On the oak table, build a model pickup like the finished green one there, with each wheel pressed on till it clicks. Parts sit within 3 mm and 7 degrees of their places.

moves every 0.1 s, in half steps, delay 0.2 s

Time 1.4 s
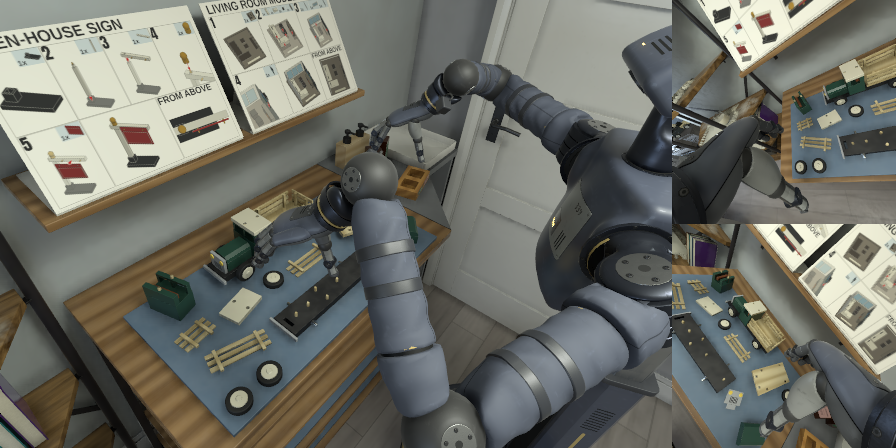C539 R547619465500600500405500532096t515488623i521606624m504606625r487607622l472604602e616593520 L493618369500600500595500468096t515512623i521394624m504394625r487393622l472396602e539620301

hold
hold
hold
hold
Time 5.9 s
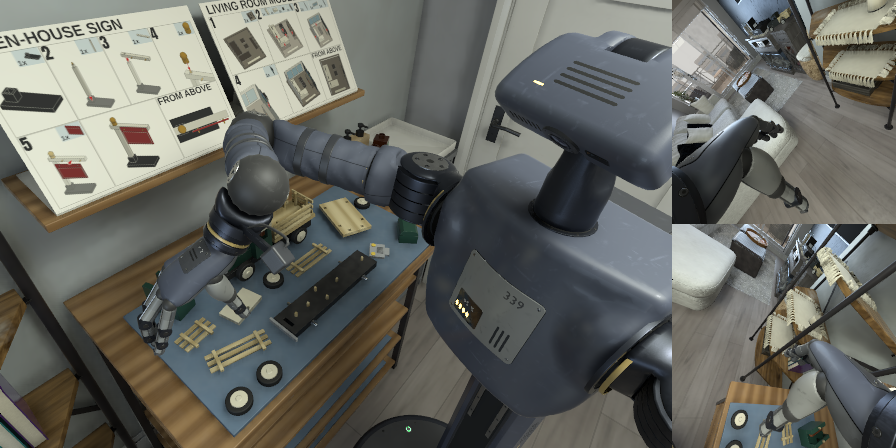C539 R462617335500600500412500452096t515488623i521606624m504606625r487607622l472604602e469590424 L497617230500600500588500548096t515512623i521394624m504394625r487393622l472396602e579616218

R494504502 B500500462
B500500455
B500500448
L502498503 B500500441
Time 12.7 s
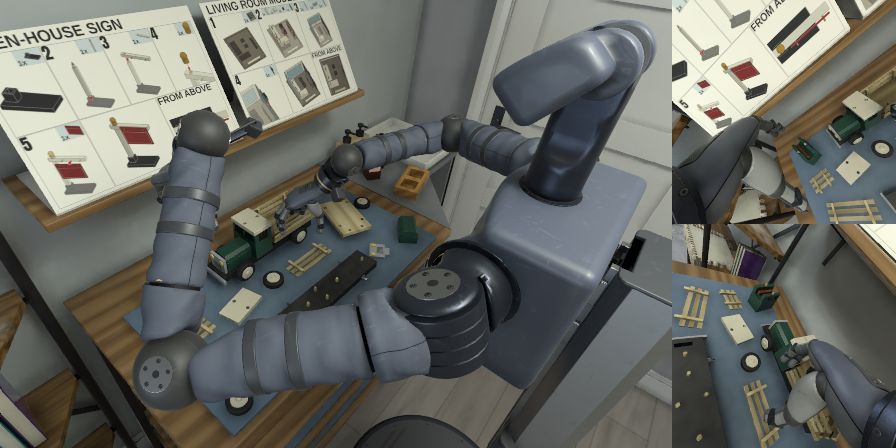C539 R488666443501600500400501499075t515502624i524592626m506591625r490540566l479539560e584614482 L442617398500600500574500433096t515512623i524395624m506394625r490460566l479461560e458616317

R450568475501472502500
R453566475501472502500
R459562477501476502500
R468550480501480502500
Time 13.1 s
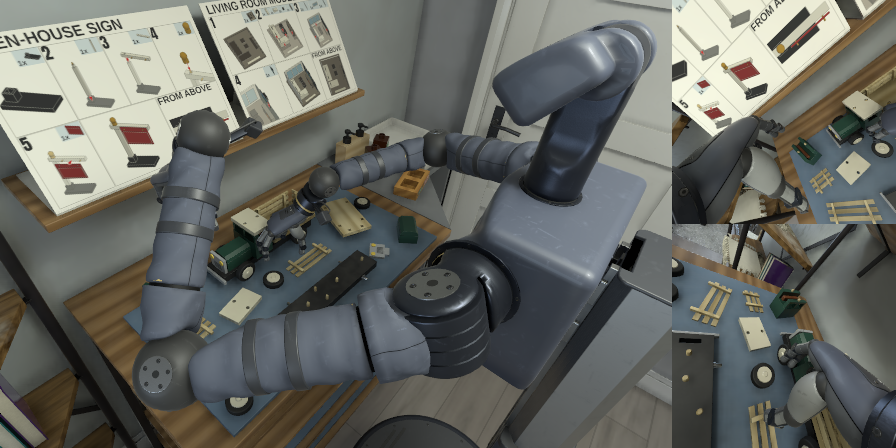C539 R477681437501600500403501477075t515502624i524592626m506591625r490540566l479539560e574621476 L442617398500600500574500433096t515512623i524395624m506394625r490460566l479461560e458616317

R478534488498486501500
R490518495498492501500
R496506498
hold
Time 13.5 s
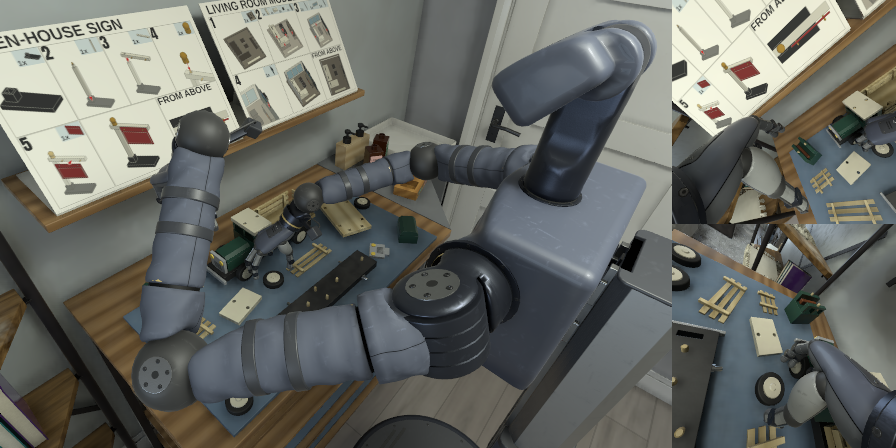C539 R470691433500600500407500464075t515502624i524592626m506591625r490540566l479539560e567626469 L442617398500600500574500433096t515512623i524395624m506394625r490460566l479461560e458616317

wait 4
R501500502
hold
hold
hold
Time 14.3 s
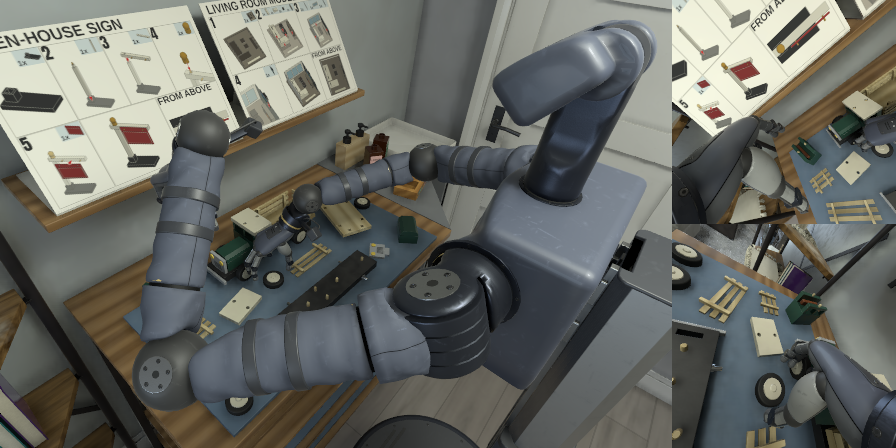C539 R470691433500600500407500464075t515502624i524592626m506591625r490540566l479539560e566627468 L442617398500600500574500433096t515512623i524395624m506394625r490460566l479461560e458616317

R503504501
R503510501e498498501
R501522502
R499530503
R500532500502500499500
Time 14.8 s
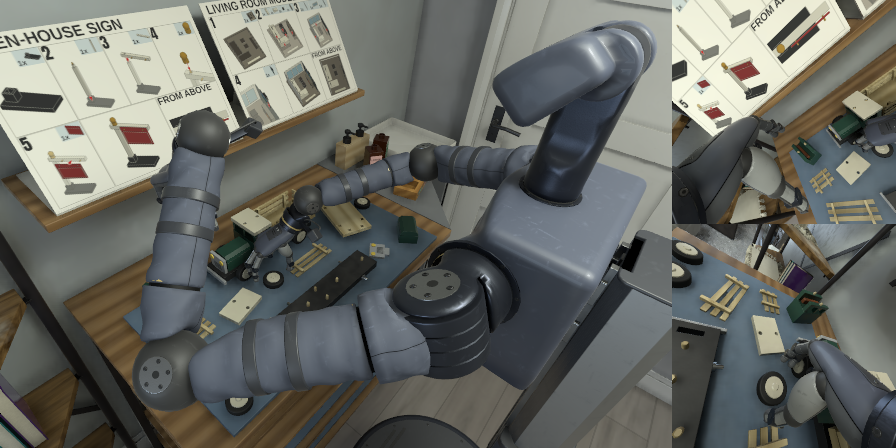C539 R470693434500600500407500464075t515502624i524592626m506591625r490540566l479539560e566627468 L442617398500600500574500433096t515512623i524395624m506394625r490460566l479461560e458617317

R500528500t500504500i500497500m500497500
R502520499t500506501i500499500r500500499l500500499
R502510499t501518500i499493500m500492499r500500497l500500498
R502506499t500504500i500499500m500498500r500500499l500500499
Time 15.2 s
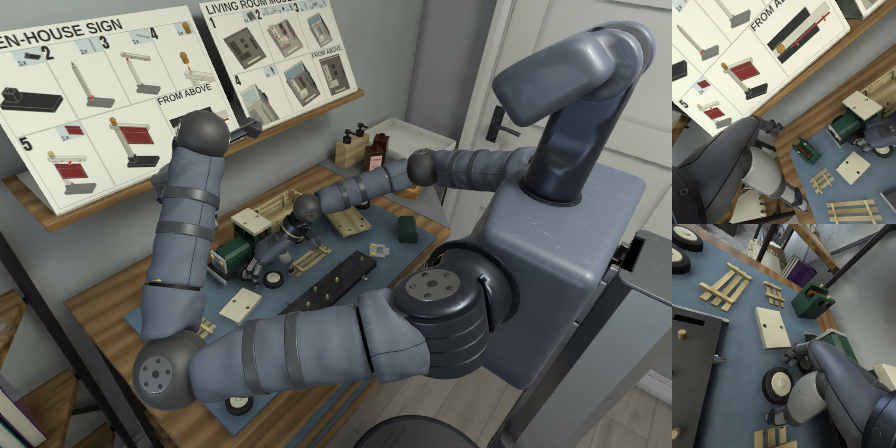C539 R470699434501600500407501464072t515503624i524591626m506590625r490540566l479539560e566630466 L442617398500600500574500433096t515512623i524395624m506394625r490460566l479461560e458617318

Rt500513499i500494500m500493500r500500499l500500499
Rt502530494i499484499m500485498r500501498l500501498
Rt504546485i499474496m500476494r500500497l501500497
Rt504542485i498475496m500476493l501501497
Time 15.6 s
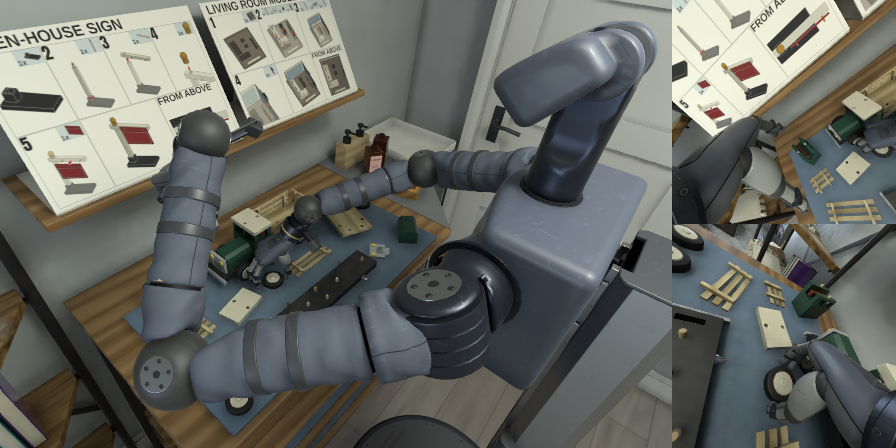C539 R470699434500600500407500464057t515514624i523587626m506585625r490540565l478539559e566630466 L443617398500600500574500433096t515512623i524395624m506394625r490460566l479461560e458617318

Rt504542484i498474495m500472492r500500497
Ri498474495m499471492l500501498
Rt503542483r500500497l500500498
Rr500500497l500500498
R502504503 L504504502t500495501i500506501m500505500
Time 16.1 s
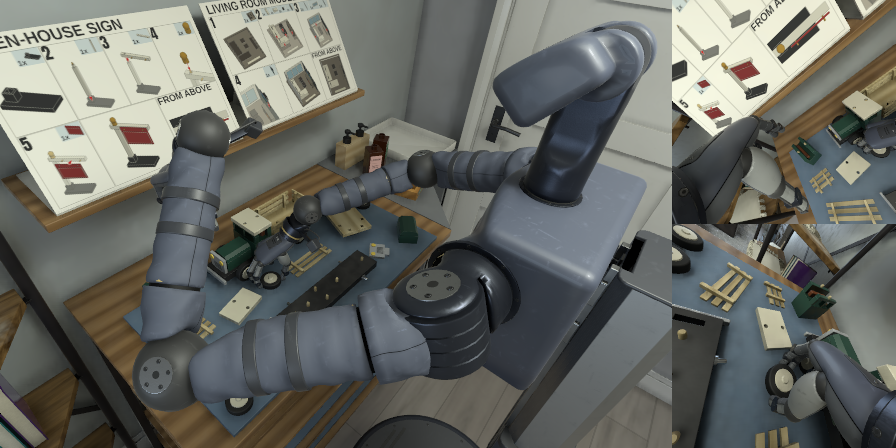C539 R470699433500600500407500464047t516520624i524582625m506582625r490541561l479540555e565630466 L442617398500600500574500433096t515512623i524395624m506394625r490460566l479461560e458617318

R502500503m501473492r499501498l500501498 L513510506
R505490504 L526522511m500505500
R505476504500502500500 L540534517t500495501i500502500m500501500
R512462507t504545482i498477496m499474492r500501499l500501499 L555546522t500489502i500505501m500504500r500500498l500500498
